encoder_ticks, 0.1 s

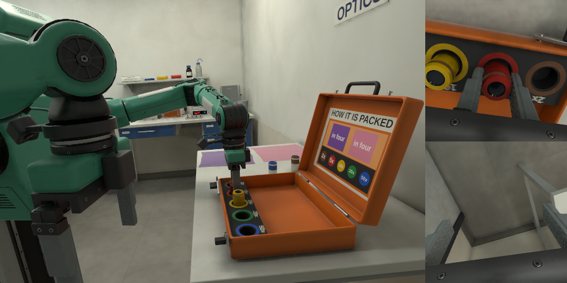R joints 116 70 -99 122 -74 98 -127, 451 -341 185, 0 0 -100, 0 100 0, 110. L joints 102 26 -105 96 100 -79 77, 592 81 66, 0 0 -100, -16 99 0, 31. Torso joints 512. Base. Camera 622 -571 360, -13 96 -23, 99 12 -7
3363,2847,926,3441,1201,3167,600,110,3210,2349,848,3144,3182,1152,2919,31,512,0,0,2048

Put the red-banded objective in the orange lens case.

3363,2847,926,3441,1201,3167,600,110,3209,2347,844,3142,3181,1155,2919,46,512,0,0,2048
